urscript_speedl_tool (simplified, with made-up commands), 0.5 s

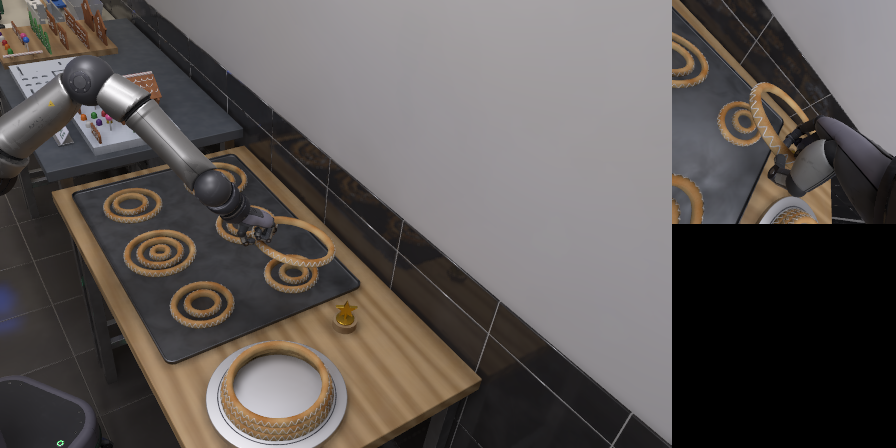R -99 845 1040, 0 100 0, 89 0 46, 3, tips 14 30 89, 15 53 92, 5 38 53, -8 36 47. Base. Camera 1022, 5 60 80, 100 -9 0

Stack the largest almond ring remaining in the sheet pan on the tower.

speedl(in_tool([-0.215, -0.098, 0.003, 0.00, 0.00, 0.23]), a=5)
rq_move(255)
set_thumb([0.000, 0.000, 0.000])
set_index([0.000, 0.000, 0.000])
set_middle([0.000, 0.000, 0.000])
set_ring([0.000, 0.000, 0.000])
set_base([0.000, 0.000, 0.000])
